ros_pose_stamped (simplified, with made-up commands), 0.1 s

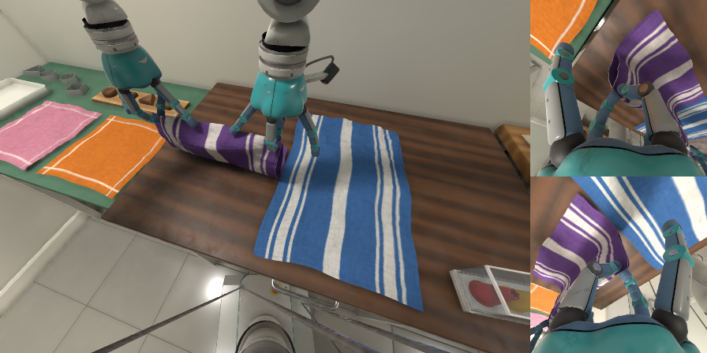R 388 -23 974, -4 2 -100, -94 32 4, 0, tips 0 -4 122, 75 0 122, 0 9 121, -85 0 117. L 472 226 971, -4 1 -100, 95 -31 -4, 0, tips 0 6 121, 76 0 122, 0 -6 119, -85 0 117. Base. Head -1 56. Camera 148 -1 1214, 56 -1 -83, -1 -100 0
right_pose: {position: {x: 0.3884, y: -0.0231, z: 0.9744}, orientation: {x: 0.581, y: -0.814, z: -0.019, w: 0.011}}
right_gripper: {position: 0.0000}
right_thumb: {thumb_x: 0.0000, thumb_y: -0.0040, thumb_z: 0.1216}
right_index: {index_x: 0.0751, index_y: 0.0000, index_z: 0.1221}
right_middle: {middle_x: 0.0000, middle_y: 0.0088, middle_z: 0.1215}
right_ring: {ring_x: -0.0854, ring_y: 0.0000, ring_z: 0.1172}
left_pose: {position: {x: 0.4716, y: 0.2258, z: 0.9711}, orientation: {x: -0.810, y: -0.585, z: 0.016, w: 0.015}}
left_gripper: {position: 0.0000}
left_thumb: {thumb_x: 0.0000, thumb_y: 0.0064, thumb_z: 0.1206}
left_index: {index_x: 0.0759, index_y: 0.0000, index_z: 0.1219}
left_middle: {middle_x: 0.0000, middle_y: -0.0057, middle_z: 0.1189}
left_ring: {ring_x: -0.0851, ring_y: 0.0000, ring_z: 0.1175}
base: {forward: 0.0000, left: 0.0000, turn_left: 0.000}
head: {pan: -0.011, tilt: 0.974}

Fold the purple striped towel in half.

right_pose: {position: {x: 0.3483, y: -0.0096, z: 0.9381}, orientation: {x: 0.581, y: -0.814, z: -0.022, w: 0.015}}
right_thumb: {thumb_x: 0.0000, thumb_y: 0.0217, thumb_z: 0.1000}
right_index: {index_x: 0.0748, index_y: 0.0000, index_z: 0.1223}
right_middle: {middle_x: 0.0000, middle_y: -0.0262, middle_z: 0.0887}
right_ring: {ring_x: -0.0853, ring_y: 0.0000, ring_z: 0.1176}
left_pose: {position: {x: 0.4315, y: 0.2384, z: 0.9337}, orientation: {x: -0.810, y: -0.585, z: 0.020, w: 0.024}}
left_thumb: {thumb_x: 0.0000, thumb_y: -0.0165, thumb_z: 0.1018}
left_index: {index_x: 0.0756, index_y: 0.0000, index_z: 0.1220}
left_middle: {middle_x: 0.0000, middle_y: 0.0242, middle_z: 0.0918}
left_ring: {ring_x: -0.0862, ring_y: 0.0000, ring_z: 0.1170}
base: {forward: 0.0002, left: 0.0000, turn_left: 0.000}
